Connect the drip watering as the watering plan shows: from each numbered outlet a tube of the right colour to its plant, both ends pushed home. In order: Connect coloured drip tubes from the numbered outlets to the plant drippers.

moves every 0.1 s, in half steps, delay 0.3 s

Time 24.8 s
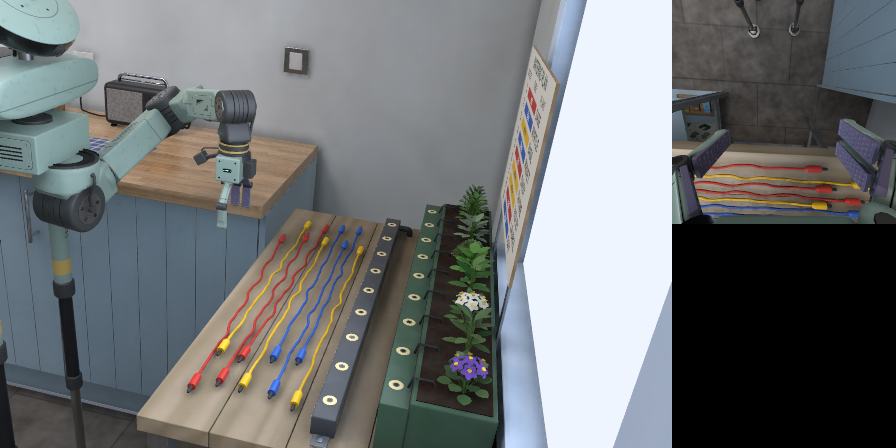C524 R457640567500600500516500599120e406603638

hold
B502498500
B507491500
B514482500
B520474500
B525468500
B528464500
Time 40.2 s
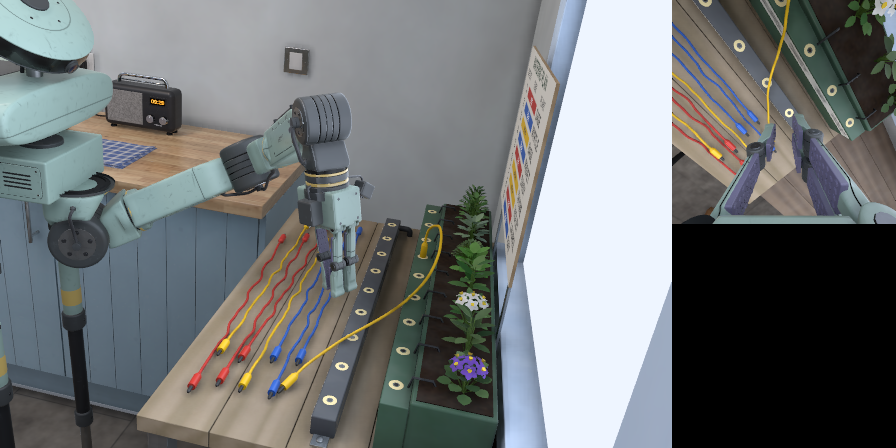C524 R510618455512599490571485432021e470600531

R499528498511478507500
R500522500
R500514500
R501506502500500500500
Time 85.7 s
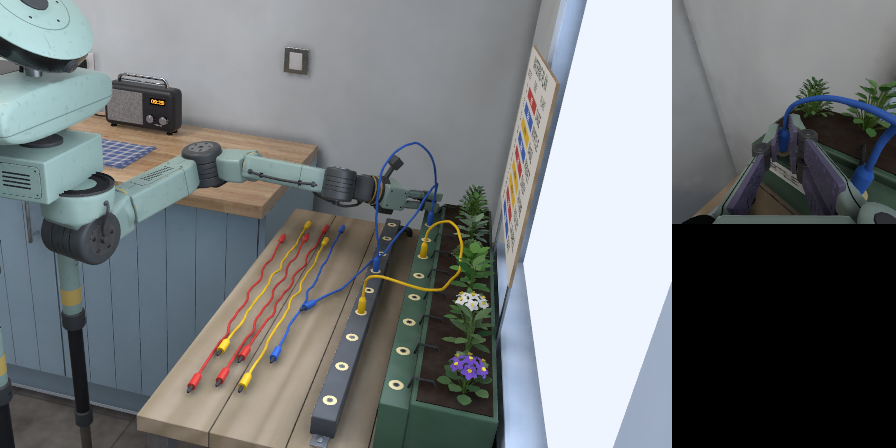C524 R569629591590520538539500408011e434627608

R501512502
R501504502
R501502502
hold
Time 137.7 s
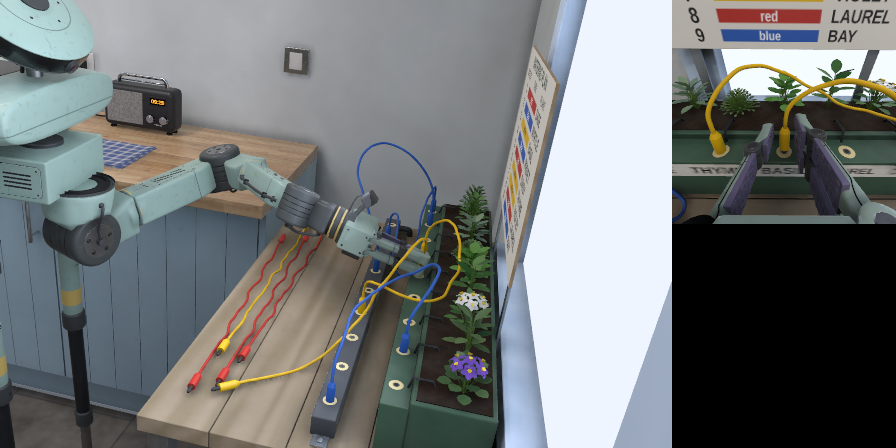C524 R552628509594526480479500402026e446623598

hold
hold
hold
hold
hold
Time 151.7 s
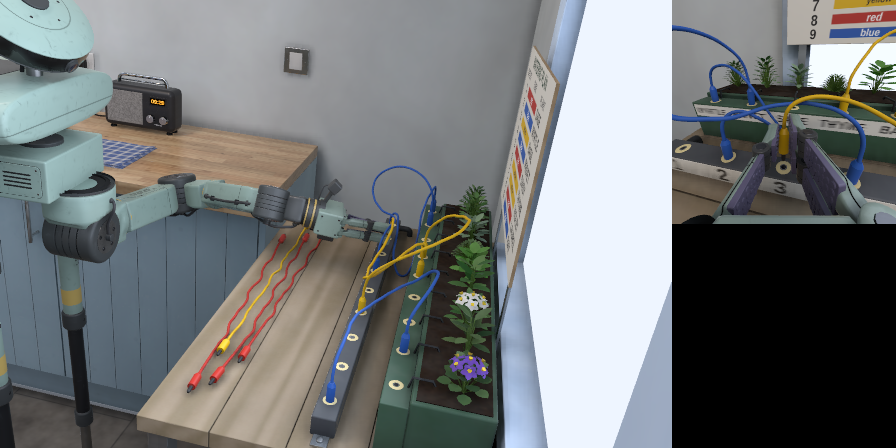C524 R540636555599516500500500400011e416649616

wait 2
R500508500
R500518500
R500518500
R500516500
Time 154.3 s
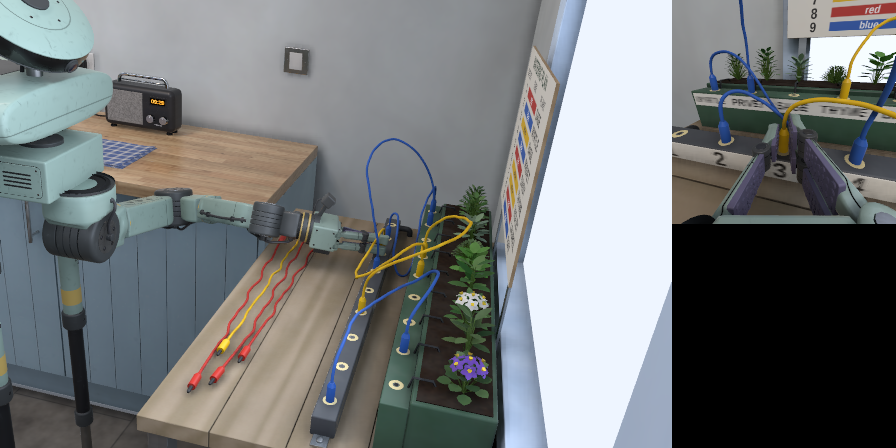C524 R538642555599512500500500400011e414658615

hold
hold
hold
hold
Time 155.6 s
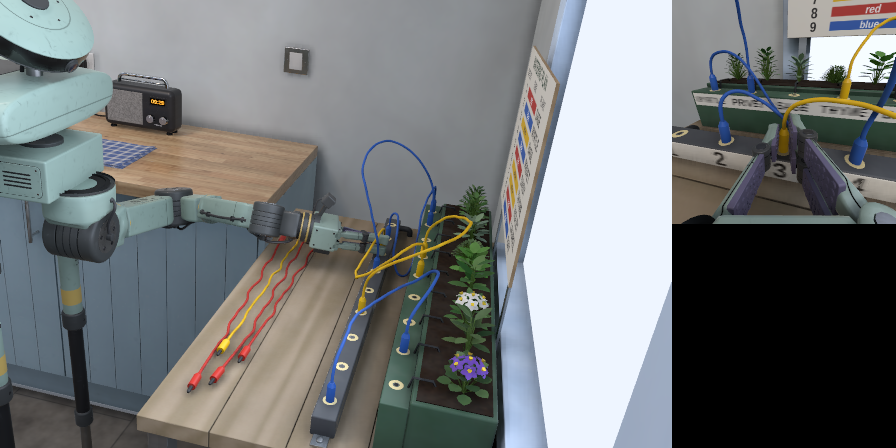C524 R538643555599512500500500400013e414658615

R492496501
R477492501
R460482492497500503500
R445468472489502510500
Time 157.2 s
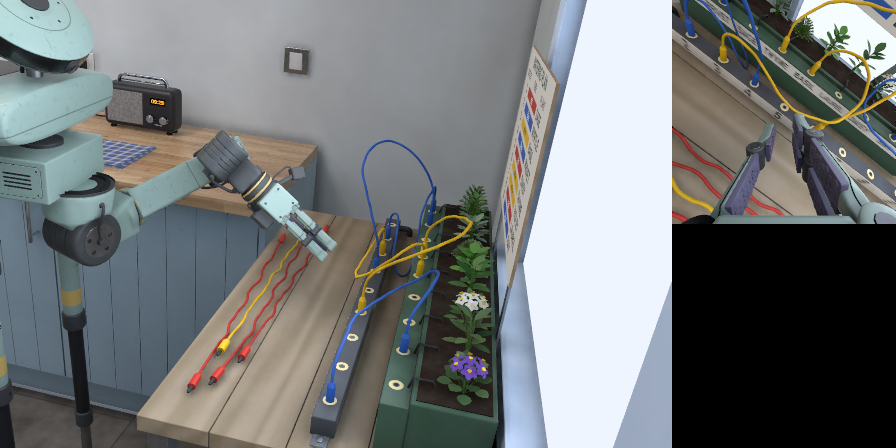C524 R502629508570571498538460416021e448614594

R442526399480456548500e555474396
R448530410484456547500e546488408
R453534420486456547500e538500421
R461536431489456544500
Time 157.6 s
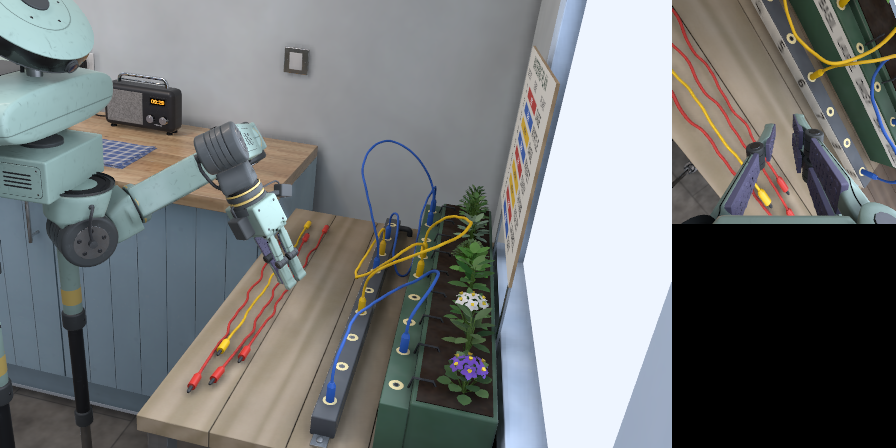C524 R489633485540592501574468440021e461603571

R471534448493462536500
R481532466495468529500
R490528482496478520500
R496520495497490509500
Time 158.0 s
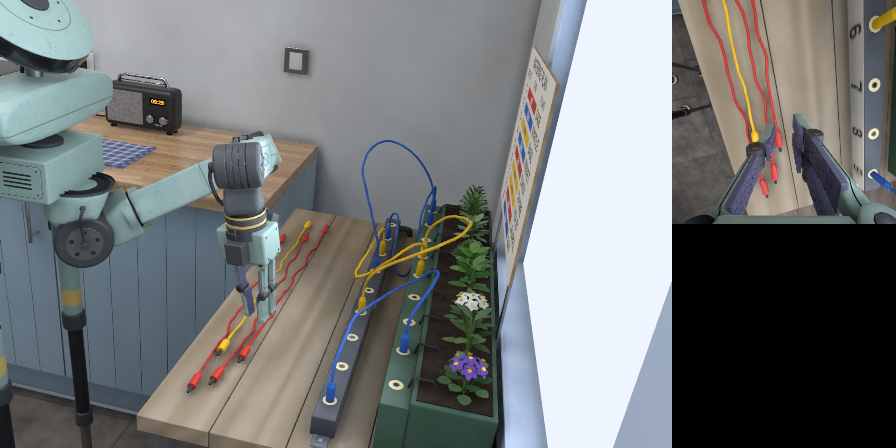C524 R481640470509600501595492469021e468604556

R497514499
hold
hold
hold
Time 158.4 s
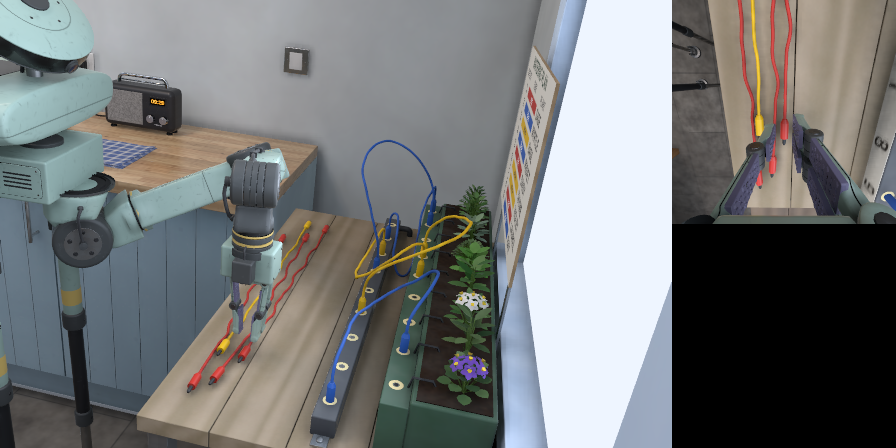C524 R479645468500600500598500479021e470608554

R500506500500502500497
R502514499
R502520499
R501524497500502500500e501504502
R500526500
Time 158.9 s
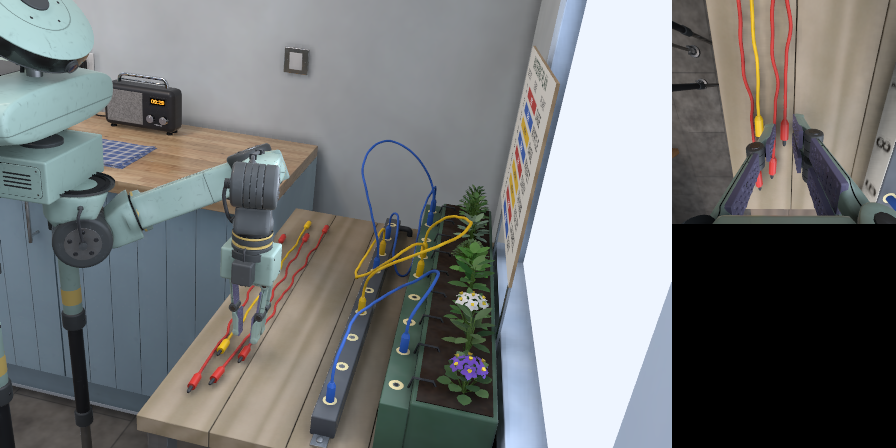C524 R479646468500600500598500478019e470609554

R500526500
R500522500
R500518500500500500482
R500514500
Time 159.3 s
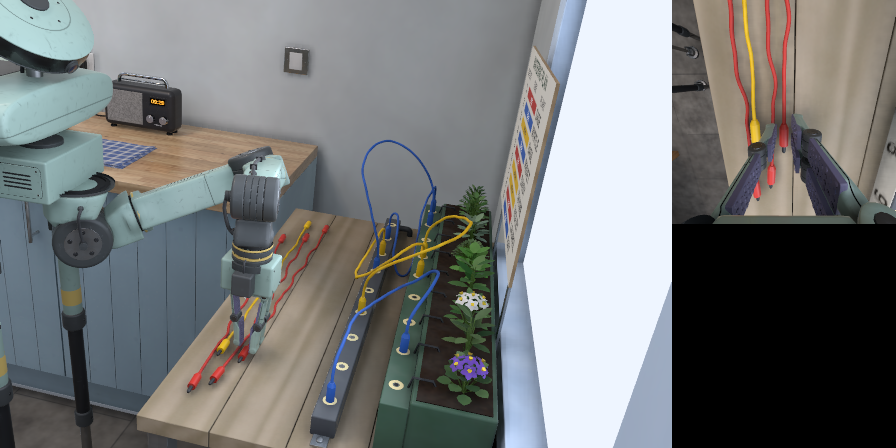C524 R479651467500600500597500478018e470610555

hold
hold
hold
hold
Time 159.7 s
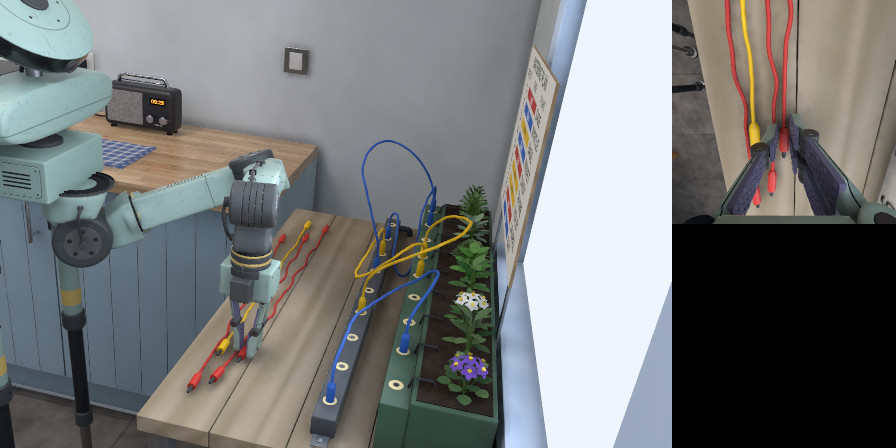C524 R479652468499600500597501477013e471611555

hold
hold
R506510498
R506492498
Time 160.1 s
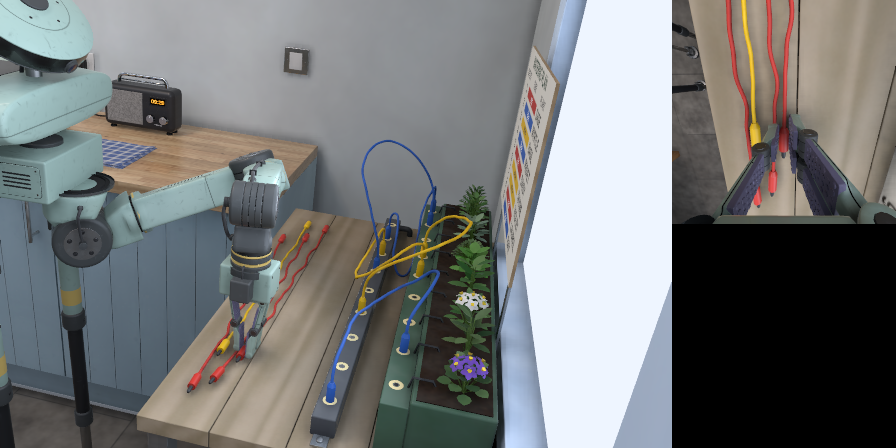C524 R479652468499600500597501477012e471611555

R508468499501502496500
R518440505501514483500e487462498
R535418510502528468500e479450500
R555404514507538456500e474446504
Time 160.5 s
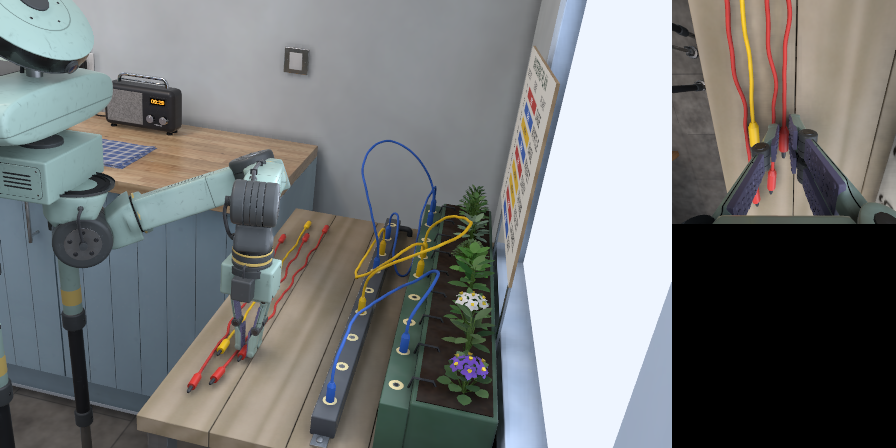C524 R480650467500600500597500477012e470610555

R568396516511546448500e471446507
R579392519517550442500e466446513
R586394521522548438500e466454517
R595400522530544438500e483480512
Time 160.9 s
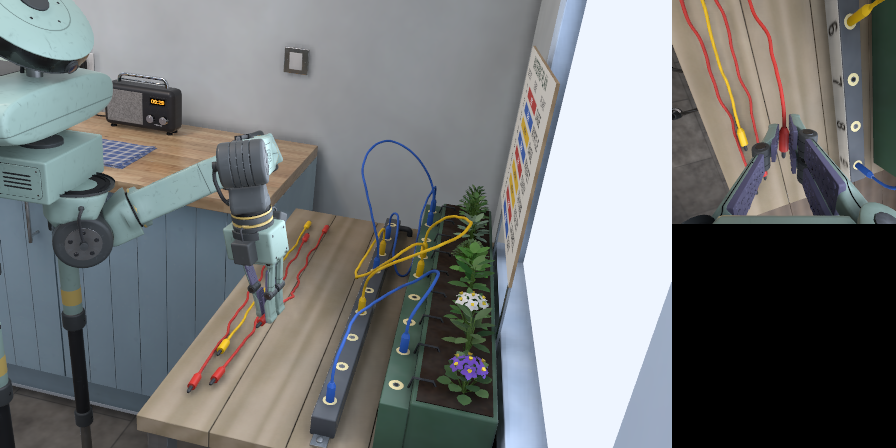C524 R491630470530596500584474452012e465599556

R598410523537538440500e494496508
R608426528545528444500e504506501
R614442535552518447500e513516494
R615468537557504456500e521524481
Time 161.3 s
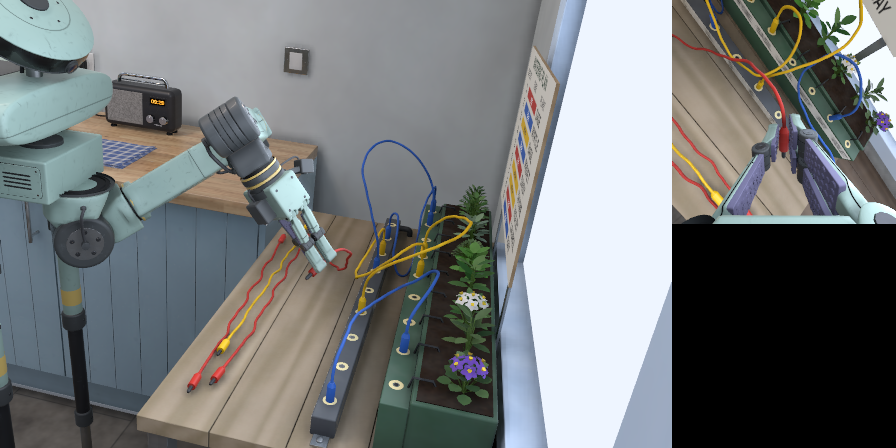C524 R510609475567574502547459422012e461594558

R615488539559494462500e520516470
R605500538557486467500e521518466
R584510532548484474500e524528469
R562528522531490484500e526544483
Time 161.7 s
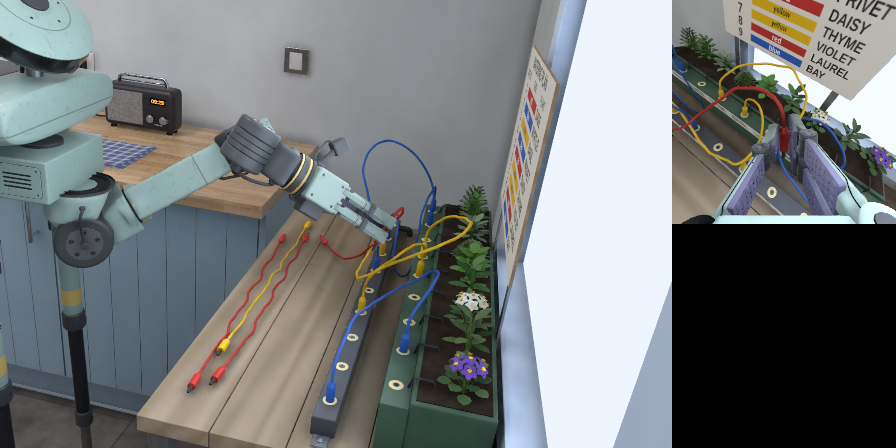C524 R535600483587544523533483407012e464597554

R538544515e521542500
R518556509
R505560503
R499562498
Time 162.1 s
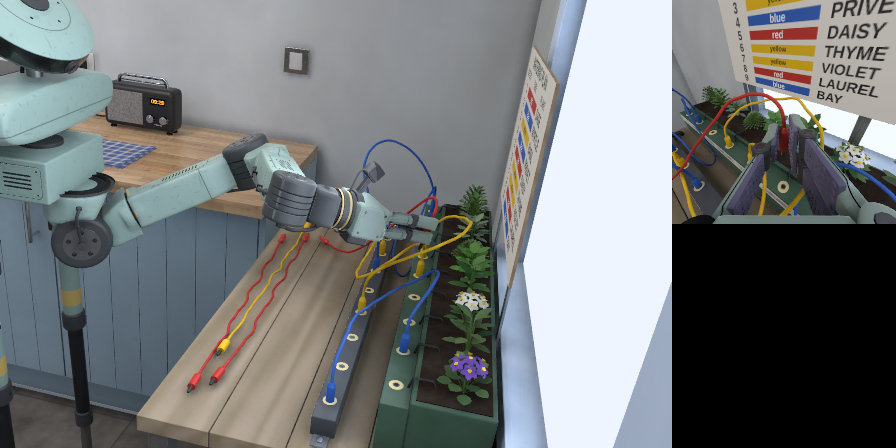C524 R548605488589526538539500408012e469604550

R500558500
R501548502
R500534500
R500520500
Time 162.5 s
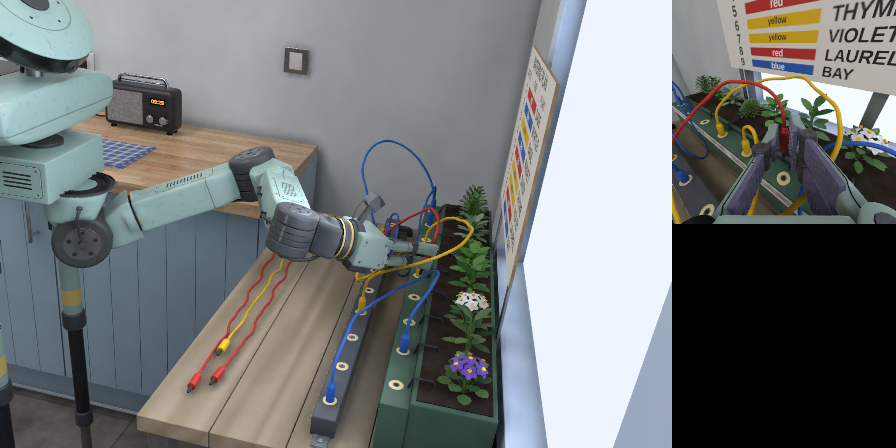C524 R549618488589526537539500408012e471610552

R500508500
hold
hold
hold
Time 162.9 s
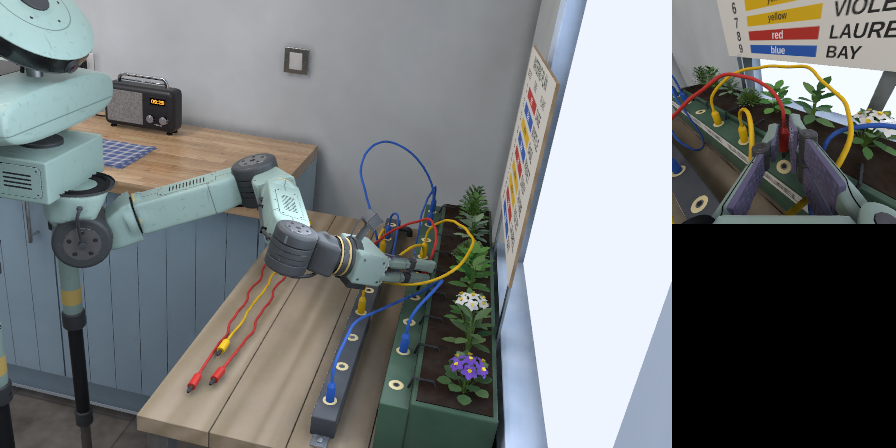C524 R549623488589526537539500408012e472613553

hold
hold
hold
hold
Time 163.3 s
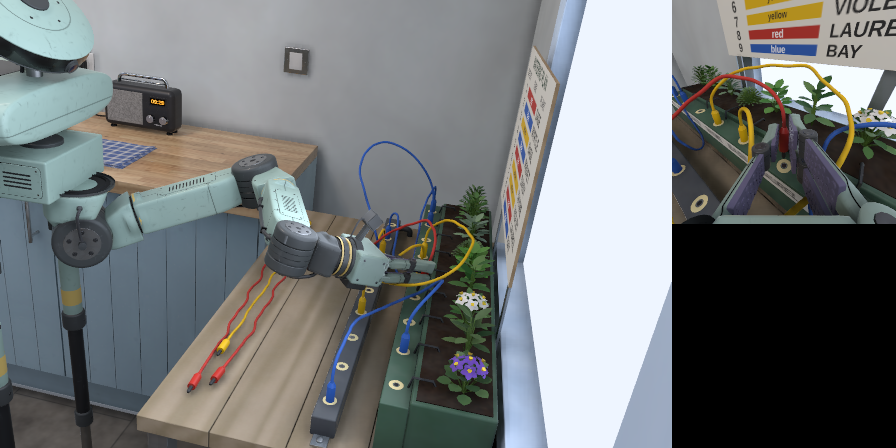C524 R549623488589526537539500408012e472613553

hold
hold
hold
hold
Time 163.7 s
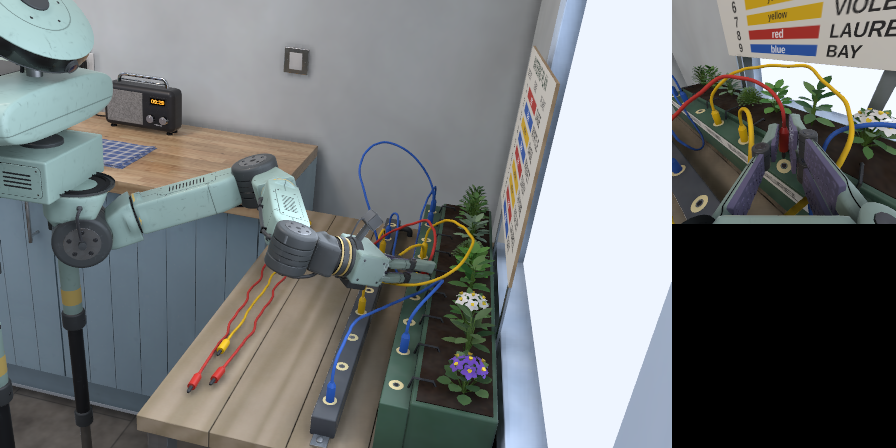C524 R549623488589526537539500408012e472613553

R497504497
R494508496
R495510497
R497510499
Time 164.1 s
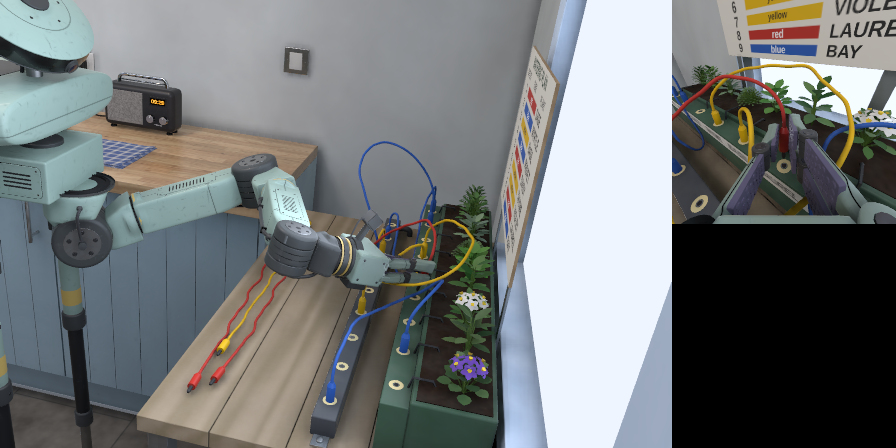C524 R549623488589526537539500408012e472613552

R500512500
R500512500
R497514499
R493514498
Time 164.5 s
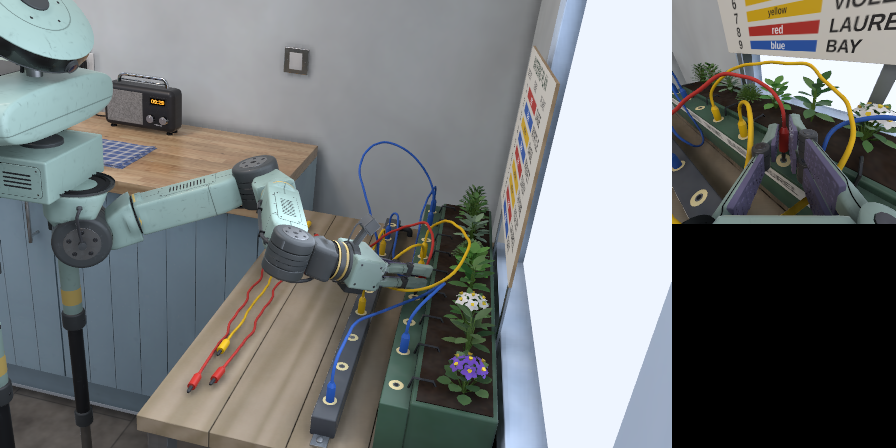C524 R548625488589526537539500408012e472614552

R491516497
R492518496
R492522496501500502500
R495524497503500501500
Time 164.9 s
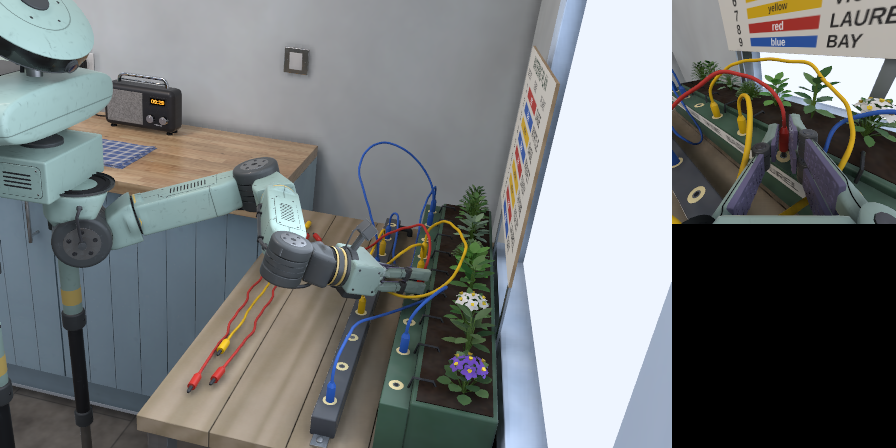C524 R547627487590524537539499408012e473615553

R497526499503500501500
R500526500501500502500
R500520500
R502520499
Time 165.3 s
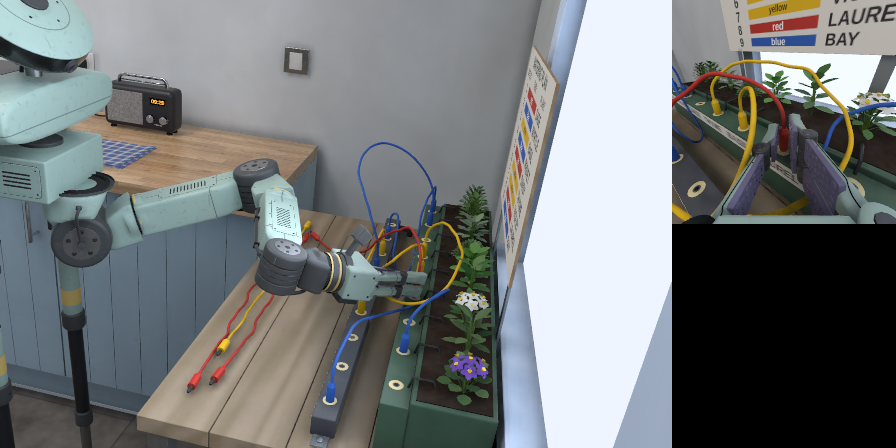C524 R546629487590522538539500408012e473616552

hold
hold
R502512499
R502504499
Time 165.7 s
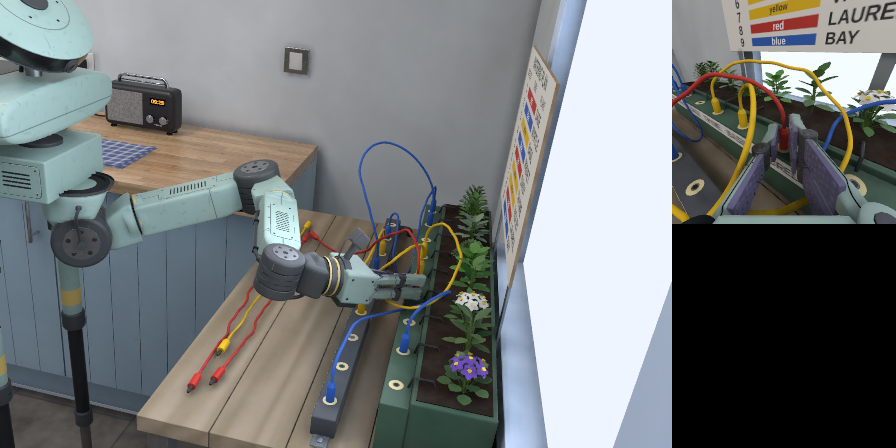C524 R546629487590520538539499408012e473616552

R502502499
hold
hold
R500502500500500500510
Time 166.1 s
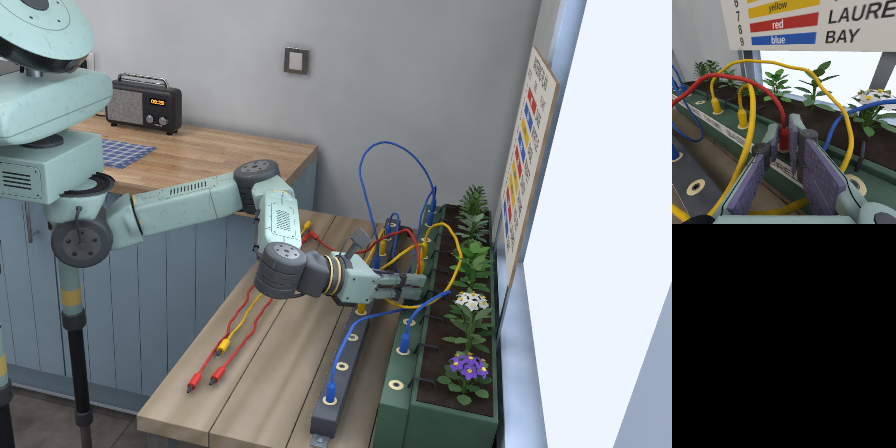C524 R546629487590522538539500408012e473616552

R500502500500500500509
hold
hold
R492494496
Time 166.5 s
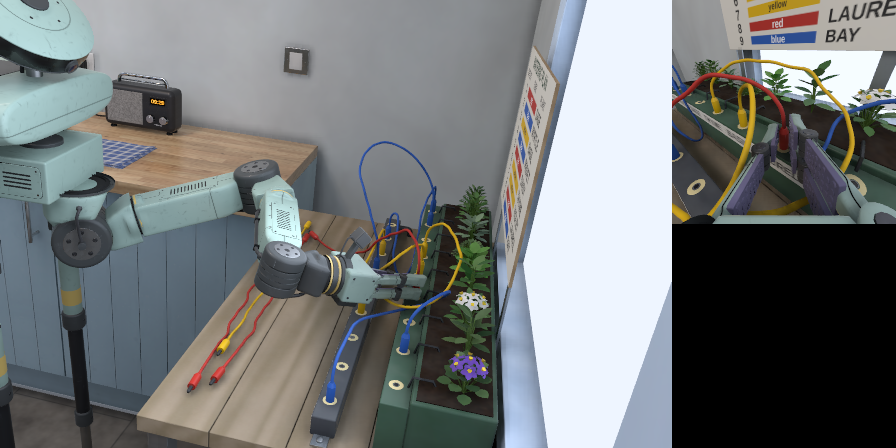C524 R546629487590522538539500408017e473616552

R478486490
R463464484e494474489
R461436483e489460487
R470414486e487454485
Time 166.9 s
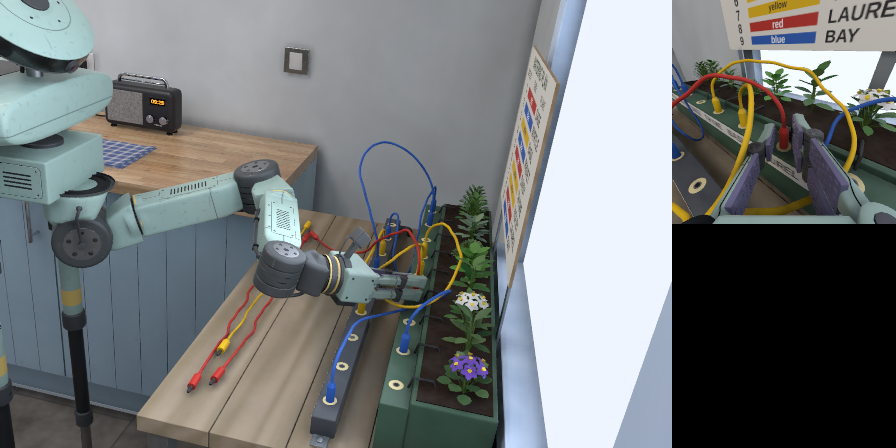C524 R544628486590522538539500408021e473615552

R486406496
R496406506499506490500
R498422520498518469500
R496448535497532451500
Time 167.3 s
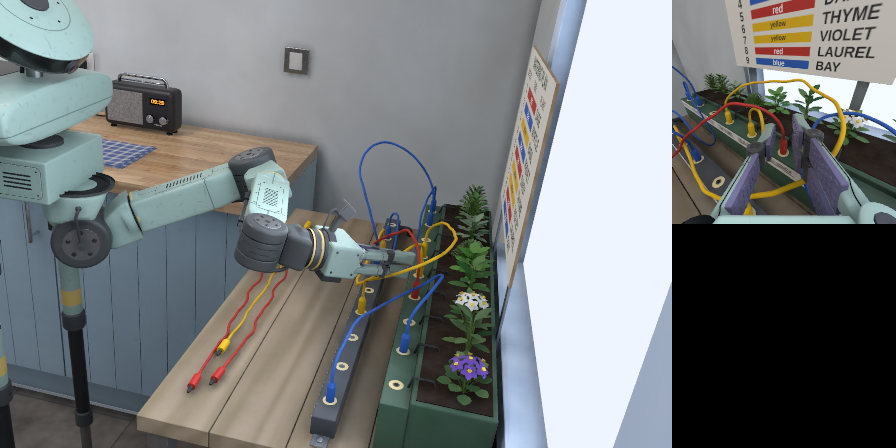C524 R538611483590522538539500408021e470606549

R491474543494544441500e468556634
R486492549493550439500e456586651
R482498556492556444500e427588658
R477498564493558452500
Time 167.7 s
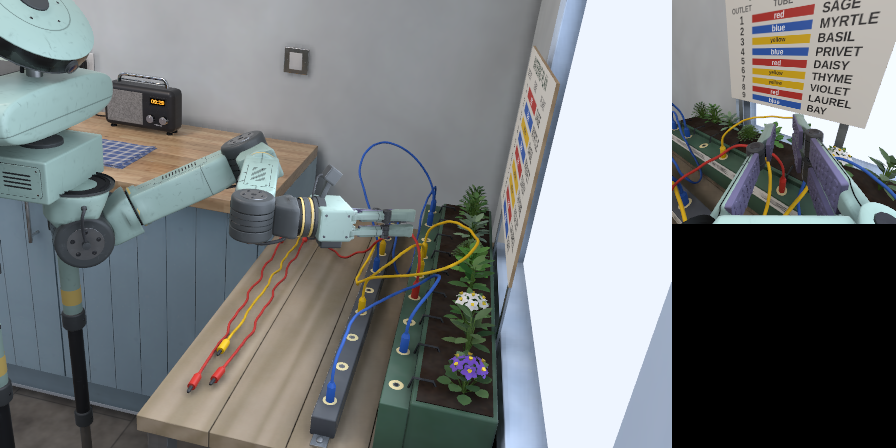C524 R537599489598494517516488402021e464608568

R471496572495556458500
R468498577499550465500
R467502580503544472500
R467504586508538480500
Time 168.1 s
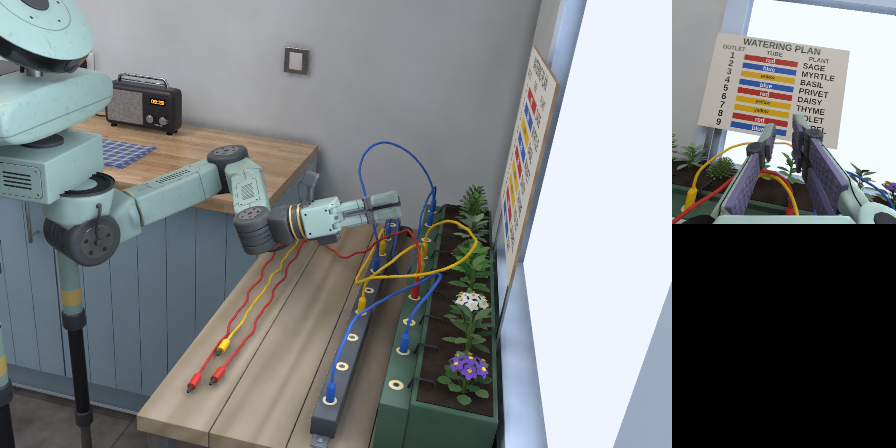C524 R532597503589458480472485405021e446628599

R469504592513532489500
R469504598516524499500
R470506598521518508500
R470508598526514517500
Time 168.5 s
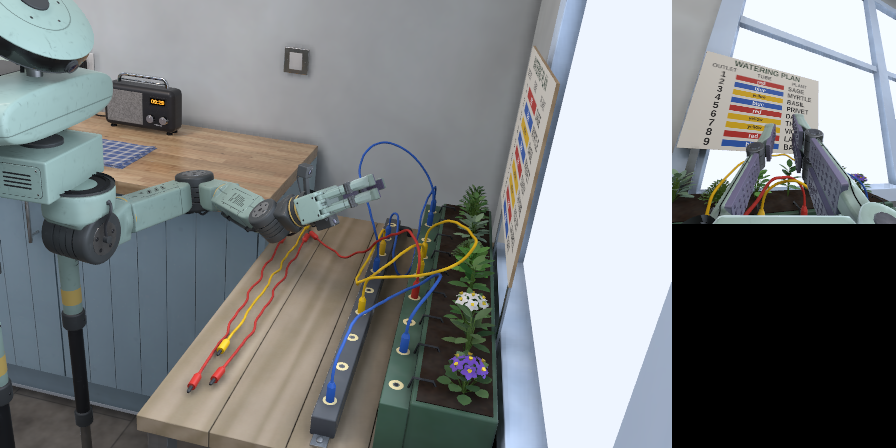C524 R525597521573448455445495417021e422651614

R472514595531512526500
R472522595538510532500e432474516
R474536590544512538500e444450516
R477550585548514545500e461420515
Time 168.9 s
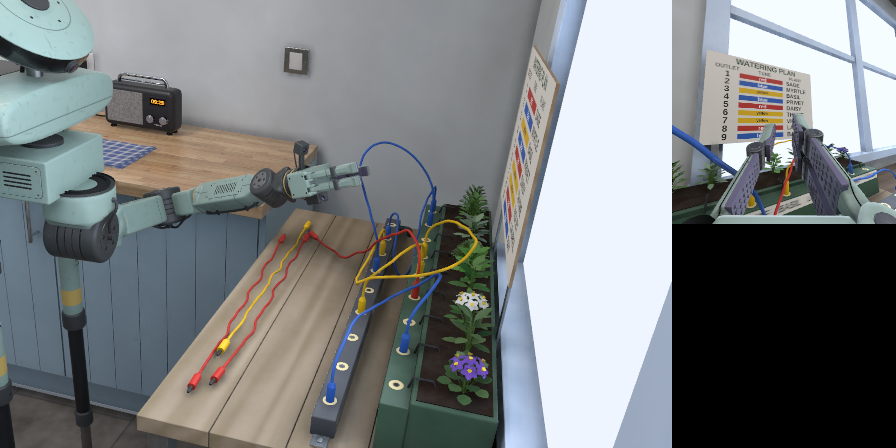C524 R519599542572467439436504423021e403659618

R475558579554516550500
R474566576560516556500
R476574571566518561500
R478580564571520565500
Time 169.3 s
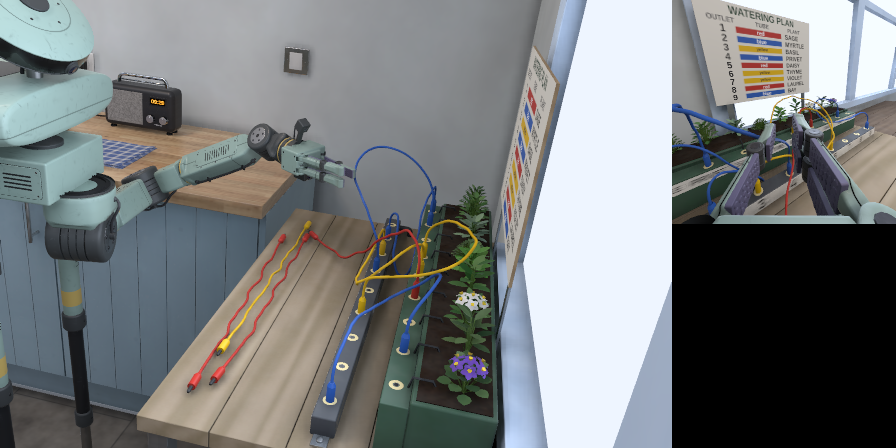C524 R513609561568513428427508432021e393644621

R480580557572520567500
R481578552573518565500
R483574545576514560500e587410451
R488564533575508549500e583446459
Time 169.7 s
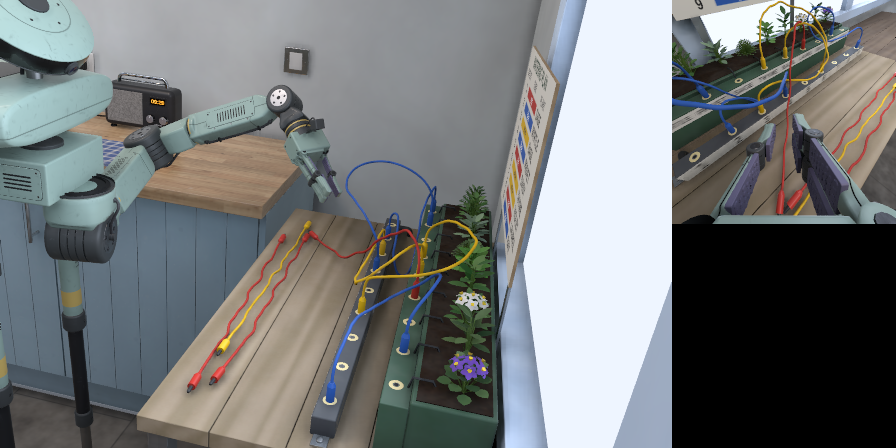C524 R508625575539572442416502446021e401616616

R492558520573504537500e573472466
R496548508555502522500e547486476
R500538500528502510500
R502526499
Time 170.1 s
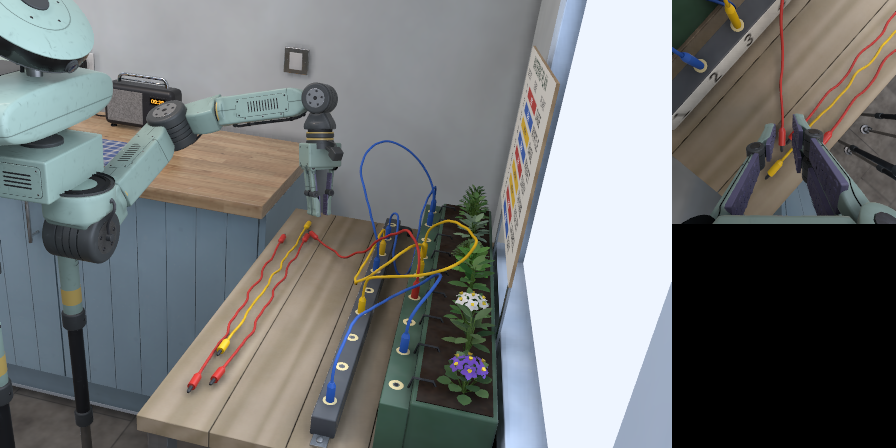C524 R505639583504599487413497451021e417604608

R502514499502500499500
hold
hold
hold
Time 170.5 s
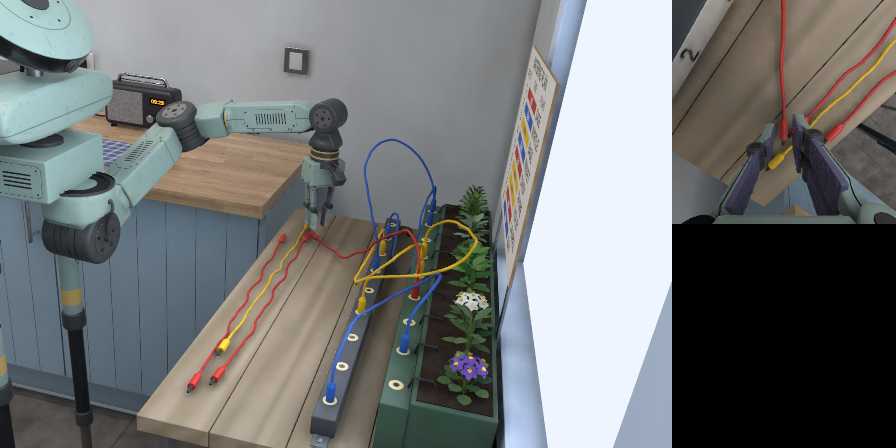C524 R505645583500600500413500451021e420604607

hold
hold
hold
hold
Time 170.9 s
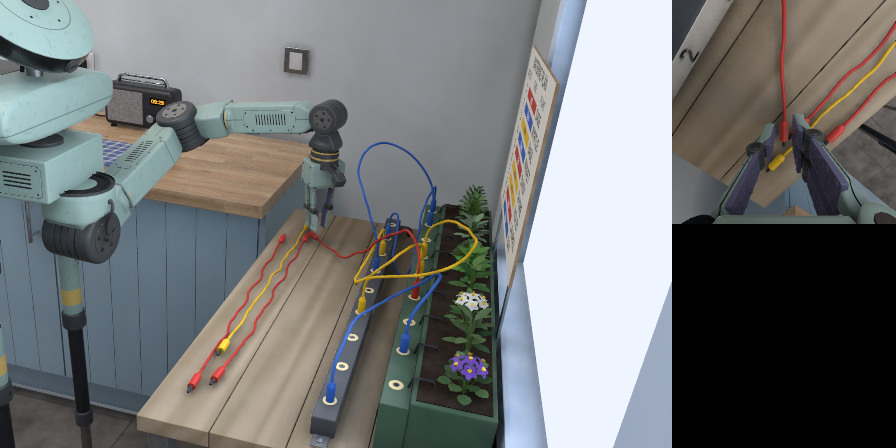C524 R505645583500600500413500451021e420604607

hold
R503500495500500500491
R505500488500498500500
R509506482500496500500
R510512480500496500500
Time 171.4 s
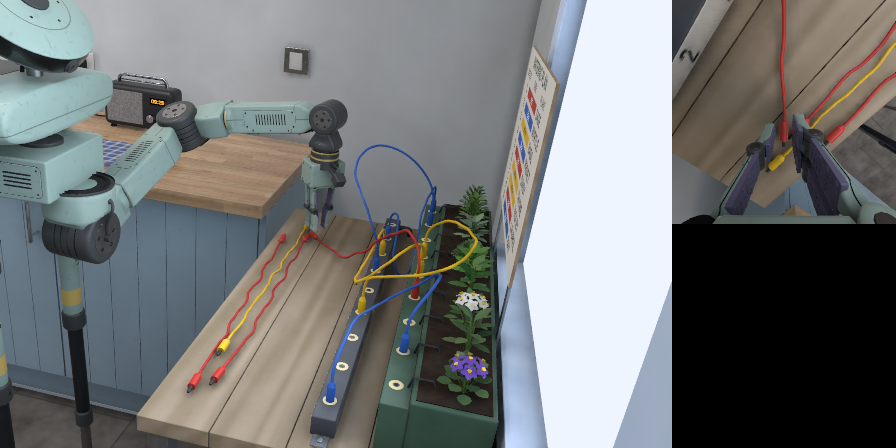C524 R505645583500600500413500451021e420604607

R509520482500496500500
R506522487
R504524492
R501524497
